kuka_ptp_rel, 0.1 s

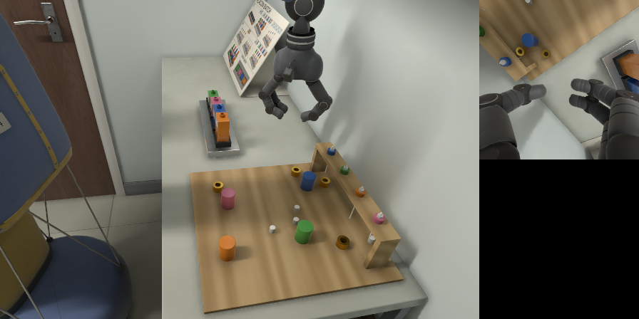R joints 136 2 -130 84 -54 45 15, 828 98 142, 7 2 -100, -93 38 -5, 39, tips 0 -33 159, 15 28 160, -15 29 160. Torso joints 465. Base. Camera 739 -586 531, -4 78 -62, 99 9 5

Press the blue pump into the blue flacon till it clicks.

PTP_REL {A1 -1.09, A2 0.50, A3 0.48, A4 -1.69, A5 -2.10, A6 -0.42, A7 -0.47}
GRIP(35.4)
SET_thumb({thumb_x 0.0, thumb_y 1.8, thumb_z 0.1})
SET_index({index_x 0.0, index_y -4.7, index_z -1.9})
SET_middle({middle_x 0.0, middle_y -4.8, middle_z -1.9})
